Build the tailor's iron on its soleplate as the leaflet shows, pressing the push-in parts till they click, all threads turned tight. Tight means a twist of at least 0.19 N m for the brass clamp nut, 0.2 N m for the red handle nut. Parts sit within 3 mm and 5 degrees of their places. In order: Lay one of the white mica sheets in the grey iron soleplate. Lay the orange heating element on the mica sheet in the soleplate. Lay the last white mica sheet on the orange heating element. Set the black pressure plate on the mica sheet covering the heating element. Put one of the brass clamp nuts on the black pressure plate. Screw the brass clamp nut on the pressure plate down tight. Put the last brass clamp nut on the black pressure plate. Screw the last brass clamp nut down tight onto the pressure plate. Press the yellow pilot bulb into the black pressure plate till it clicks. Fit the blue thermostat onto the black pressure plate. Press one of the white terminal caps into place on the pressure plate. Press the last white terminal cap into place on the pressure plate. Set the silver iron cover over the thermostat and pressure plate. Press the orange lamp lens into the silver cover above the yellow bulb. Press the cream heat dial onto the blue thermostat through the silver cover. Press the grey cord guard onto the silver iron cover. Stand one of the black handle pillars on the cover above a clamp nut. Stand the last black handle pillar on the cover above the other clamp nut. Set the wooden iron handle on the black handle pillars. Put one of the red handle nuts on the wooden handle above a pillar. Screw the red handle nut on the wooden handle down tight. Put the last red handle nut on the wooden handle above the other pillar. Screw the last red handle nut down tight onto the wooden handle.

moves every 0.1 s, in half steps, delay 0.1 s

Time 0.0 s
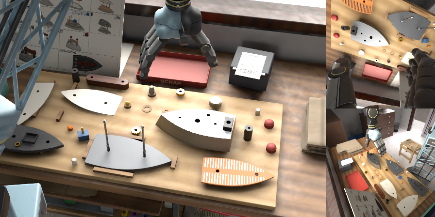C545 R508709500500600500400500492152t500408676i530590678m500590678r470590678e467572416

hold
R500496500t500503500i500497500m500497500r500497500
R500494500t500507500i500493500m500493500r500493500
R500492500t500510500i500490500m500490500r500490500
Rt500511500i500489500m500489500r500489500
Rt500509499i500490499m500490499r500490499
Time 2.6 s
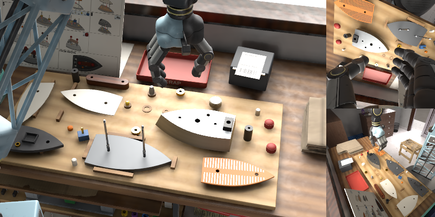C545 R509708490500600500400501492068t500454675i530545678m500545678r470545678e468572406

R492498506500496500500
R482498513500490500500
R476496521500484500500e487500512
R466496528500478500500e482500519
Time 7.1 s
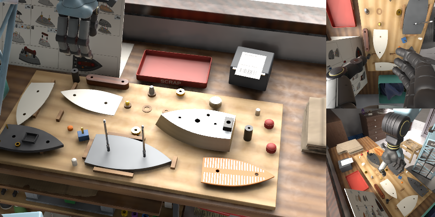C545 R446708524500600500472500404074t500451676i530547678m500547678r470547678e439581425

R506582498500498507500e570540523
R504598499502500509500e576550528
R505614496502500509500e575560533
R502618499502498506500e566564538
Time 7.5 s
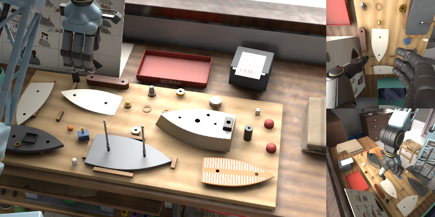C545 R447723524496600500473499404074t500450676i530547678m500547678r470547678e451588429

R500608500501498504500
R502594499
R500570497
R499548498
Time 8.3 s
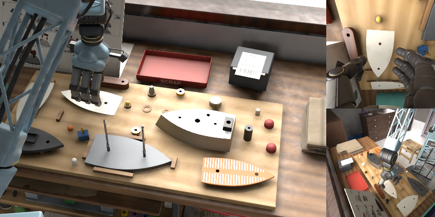C545 R447752524492600500474498404074t500450676i530547678m500547678r470547678e462603440

hold
R502514499
R500528500
R500540500
R498540501503502500500
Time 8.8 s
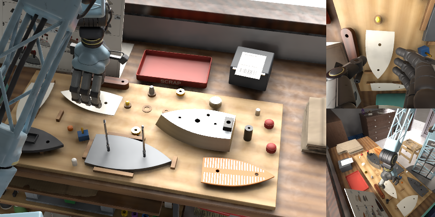C545 R447754523492600500474498404074t500450676i530547678m500547678r470547678e462605441

R500532500
R500520500
R500510500
hold
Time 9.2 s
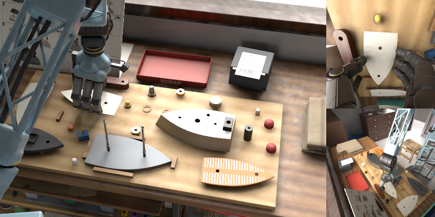C545 R447761524492600502473499404074t500450676i530547678m500547678r470547678e463608443

hold
hold
Rt500502500i500498500m500498500r500498500
Rt500505500i500495500m500495500r500495500
Rt500509500i500491500m500491500r500491500
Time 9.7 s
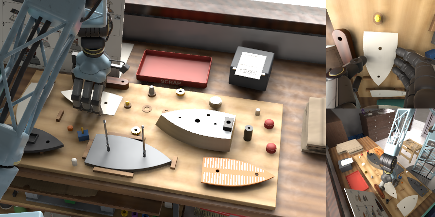C545 R447761524492600502473500404074t500450676i530547678m500547678r470547678e463608444

Rt500512500i500489500m500489500r500489500
Rt500512500i500488500m500489500r500490500
Rt500500501i500501500m500501500r500495500
Rt500502500i500499500m500499500r500499500
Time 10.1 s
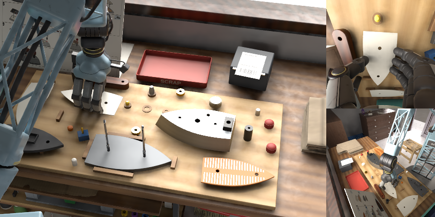C545 R447761524492600502473499404062t500456676i530541678m500541678r470538678e463608444

Rt500507498i500497499m500497499r500497499
Rt500512498i500494499m500494499r500495499
Rt500513498i500493499m500493499r500494499
Rt500513498
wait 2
R500494500
R500486500
R498472501
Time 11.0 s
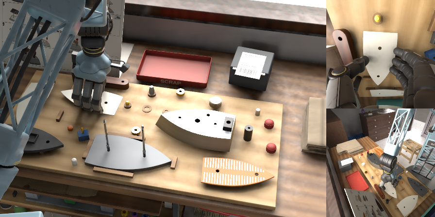C545 R447760524492600502473499404062t500457676i530542678m500541678r470538678e463608443

R498460501
R500440500
R502422496500504500500
R508414484499526498500
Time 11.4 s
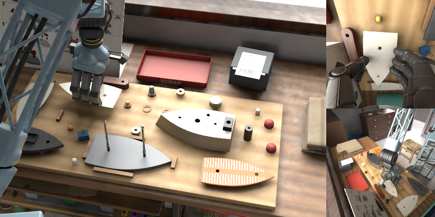C545 R447751524492600502473499404062t500457676i530542678m500541678r470538678e462604440

R514414469497554500500
R518424454497580500500
R522434443496596498500
R523446438496602498500e430434447
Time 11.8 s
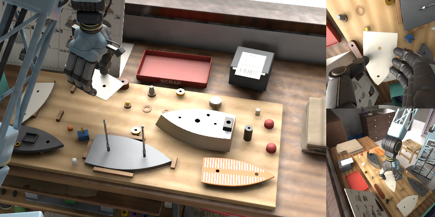C545 R450735517494600504436499423062t500457676i530542678m500541678r470538678e456591429

R523454438496604498500
R526460438496606498500
R526464438494606499500
R526468438494606499500
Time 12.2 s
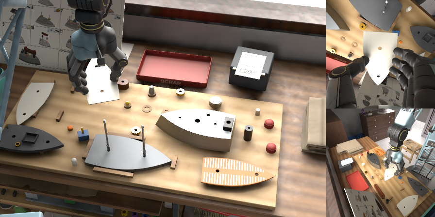C545 R455726504498600505401499486062t500457676i530542678m500541678r470538678e443578419

R526472438496606501500
R526474438496608501500
R526478438496608501500
R526484438496606501500
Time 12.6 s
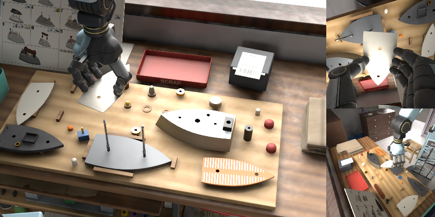C545 R460720492500600504418498557062t500457676i530542678m500541678r470538678e434572411

R525490436497606502500
R526498438497606502500
R524506439497602502500
R520518450498588501500
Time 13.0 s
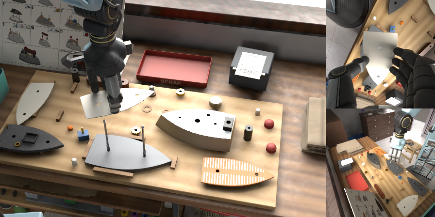C545 R466719479500600502478498598062t500457676i530542678m500541678r470538678e429568405

R517530460498570501500
R511540474498542501500
R506542488498520501500
R500528497
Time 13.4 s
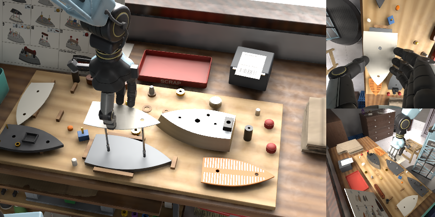C545 R469725472500600501520499598062t500457676i530542678m500541678r470538678e428568406

hold
hold
hold
hold
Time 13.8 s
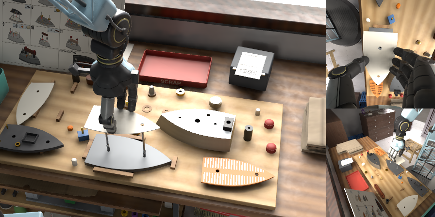C545 R469727472500600501521499598062t500457676i530542678m500541678r470538678e429570409

R500504500500500497500
R498510501501500494500
R498512501
R498510501
hold
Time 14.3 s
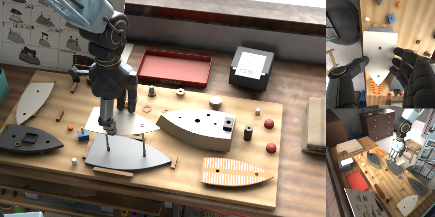C545 R468729472502600501521498598062t500457676i530542678m500541678r470538678e428570410

R500502500
hold
hold
hold
R500516500
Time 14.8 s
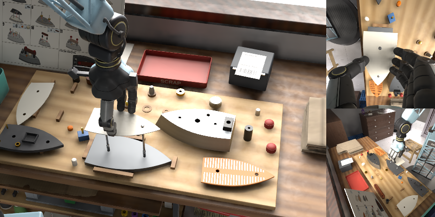C545 R468730472502600501521498598062t500457676i530542678m500541678r470538678e428570411

R500536500
R500562500
R500578500
R499590498
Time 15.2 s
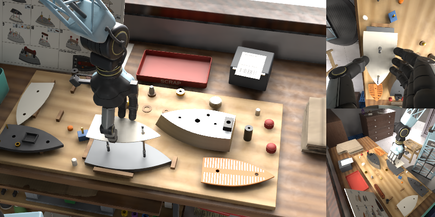C545 R468738472502600501521499598062t500457676i530542678m500541678r470538678e430573415

R502590499
R502578499
R500562500
R500540500
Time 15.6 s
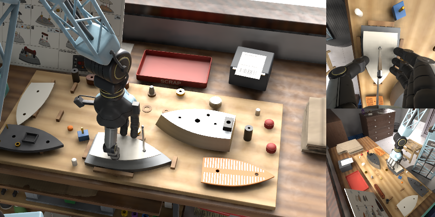C545 R469755472502600501521499598062t500457676i530542678m500541678r470538678e436582428

R500522500
hold
R499504498
hold
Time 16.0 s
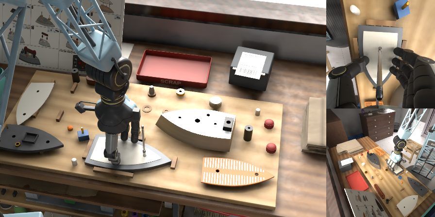C545 R469759472502600501521499598062t500457676i530542678m500541678r470538678e439586431

hold
Rt500511498i500494499m500494499r500495499
Rt500504499i500499499m500499499r500501499
Rt500496500i500504500m500504500r500507500
Rt500493500i500506500m500506500r500509500
Rt500492500m500506500
Rt500492500i500506500m500506500
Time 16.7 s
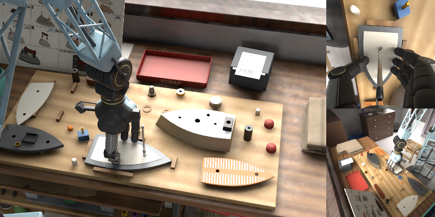C545 R469759472502600501521499598065t500456675i530544678m500544678r470543678e439586431

Rt500493501
Rt500494501i500504501m500503500
hold
Rm500501500
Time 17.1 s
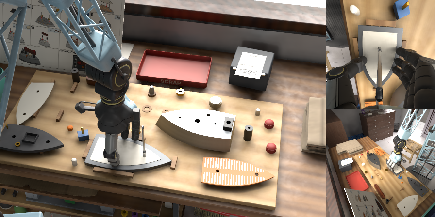C545 R469759472502600501521498598076t500450676i530548678m500549678r470547678e439586431

Rm500499500
Rt500498500i500501500
R503500498t500504500i500498500m500498500r500498500
R512492496t500508499i500496500m500496500r500496500
R527484492502498499500t500510499i500495500m500495500r500495500
R544478489t500499500i500501500m500499500r500502500
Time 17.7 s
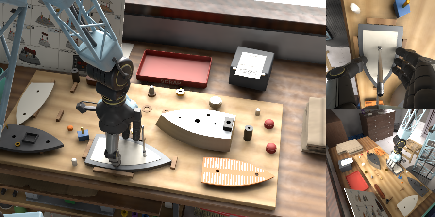C545 R470758472502600501521498598071t500453676i530546678m500547678r470545678e439585431

R568476481500498500500i500502500m500501500r500503500
R595476476498498501500
R615476470500496500500
R627478466500496500500
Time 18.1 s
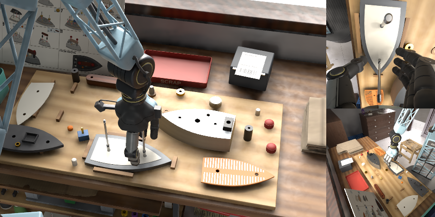C545 R485753468502600501519498598072t500451676i530547678m500547678r470547678e446583425

R632480465500496500500
R635484466500496500500
R633486464500494500500e566516475
R633488464e564520479
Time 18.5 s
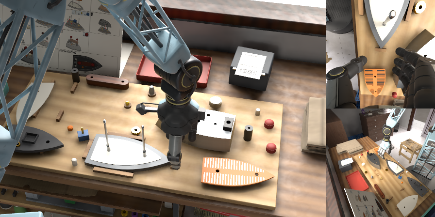C545 R512750461501600501516498599073t500451676i530547678m500547678r470547678e460585418

R626490468500496500500e563524480
R613496470500496500500
R590500477
R562504483
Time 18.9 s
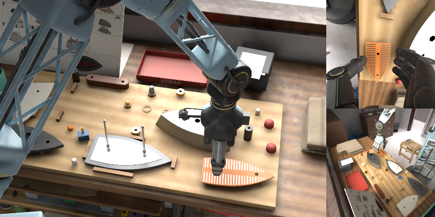C545 R536748455500600501513499599073t500451676i530547678m500547678r470547678e473589414

R536504491
R515502496
hold
hold
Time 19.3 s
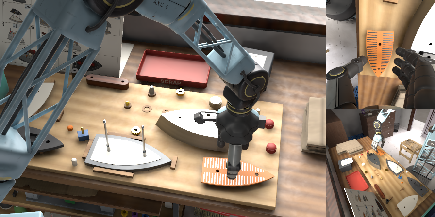C545 R543749453501600501513499599073t500451676i530547678m500547678r470547678e478592413

hold
R499514498500498500500
R499530498
R499542498
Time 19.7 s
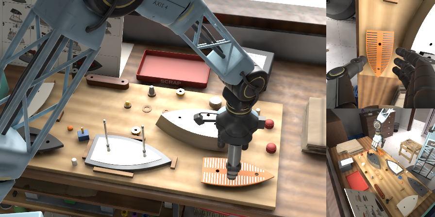C545 R542750453501600501512499599073t500451676i530547678m500547678r470547678e478592413

R499542498
R497534500
R499522498
hold
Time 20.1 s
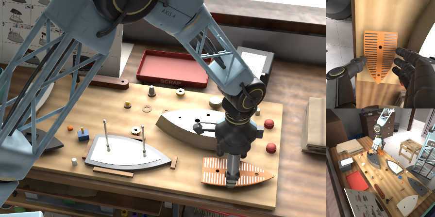C545 R542758453501600501512499599073t500451676i530547678m500547678r470547678e482597415

R500502500
hold
Rt500499500
hold
Rt500504500i500496500m500497500r500496500
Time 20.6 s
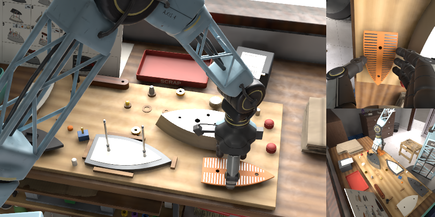C545 R542759453501600501512499599073t500451676i530547678m500547678r470547678e482597416

Rt500507500i500493500m500493500r500493500
Rt500511500i500490500m500490500r500490500
Rt500512500i500488500m500488500r500489500
Rt500501500i500500499m500500499r500500499
Rt500505499i500499499m500499499r500501499
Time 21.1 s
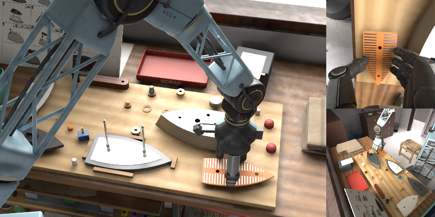C545 R542758453501600501512499599062t500456676i530541679m500541678r470538678e482597416

Rt500510498i500497499m500497499r500499499
Ri500496499m500496499
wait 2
R500494500
R500484500
R500474500t500509498
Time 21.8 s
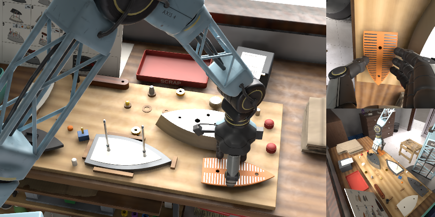C545 R542758453501600501512499599062t500457676i530542678m500542678r470539678e482597416

R499466498
R497450500
R496434501
R479426506
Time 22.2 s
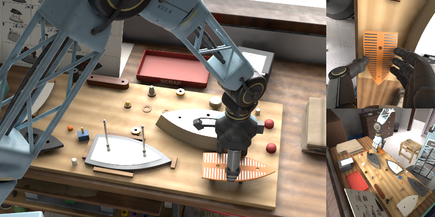C545 R542752453501600501512499599062t500457676i530543678m500542678r470539678e479593413

R460426510499502498500
R430426517
R408428524500504500500
R392438529
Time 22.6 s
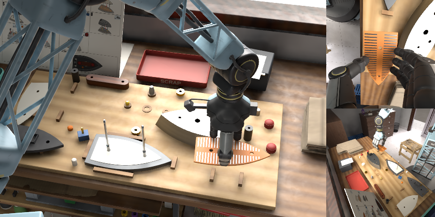C545 R535737455502600501513498599062t500457676i530543678m500542678r470539678e468584409

R385448530498504501500
R380456530498504501500
R380462530498504501500
R380468530500504503500
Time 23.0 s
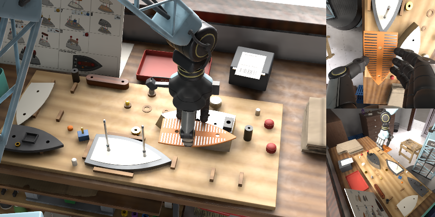C545 R512726461502600501515498599062t500457676i530543678m500542678r470539678e451574406

R379476532500504503500
R377484533500504500500
R379494532500504500500
R392508526498504501500
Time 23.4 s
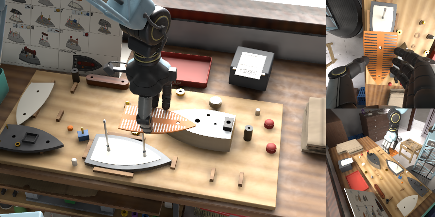C545 R488721467502600502518498598062t500457676i530543678m500542678r470539678e437568403

R412520524
R445530517
R469532509
R490522500501502502500
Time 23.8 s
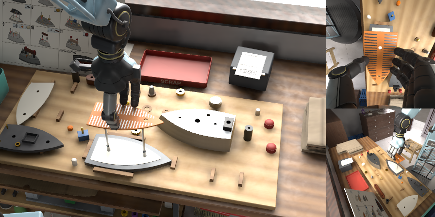C545 R470724471502600501520499598062t500457676i530543678m500542678r470539678e431568405

R497508500
hold
hold
hold
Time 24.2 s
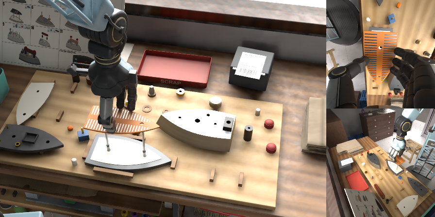C545 R468727472501600501521499598062t500457676i530543678m500542678r470539678e431569407

R503504500
R504508502
R502512503
R501510502
hold
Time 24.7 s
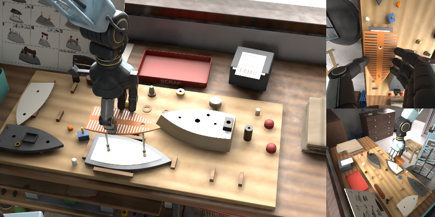C545 R469728472501600501521499598062t500457676i530543678m500542678r470539678e432570408

hold
hold
R500516500
R500534500
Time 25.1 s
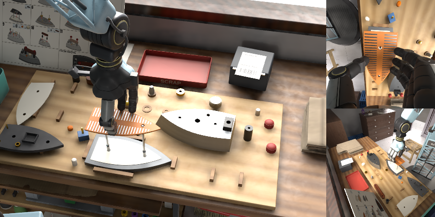C545 R469729472501600501521498598062t500457676i530543678m500542678r470539678e432570408

R500560500
R501576502
R500588500
R500588500
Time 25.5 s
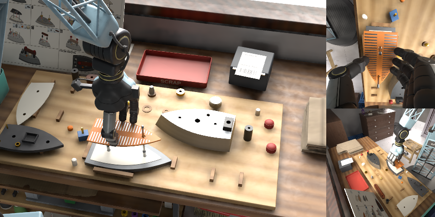C545 R469742472501600501521499598062t500457676i530543678m500542678r470539678e436575416

R499576498
R499560498
R500538500
R500522500
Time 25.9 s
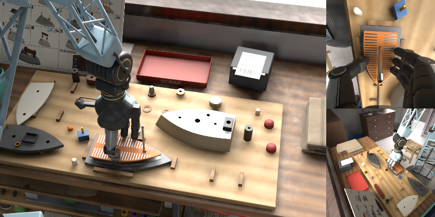C545 R469757472501600501521499598062t500457676i530543678m500542678r470539678e441583427

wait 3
Rt500505499i500497500m500497500r500499500
Rt500498500i500502500m500502500r500505500
Rt500494500i500505500m500505500r500508500
Rt500493500
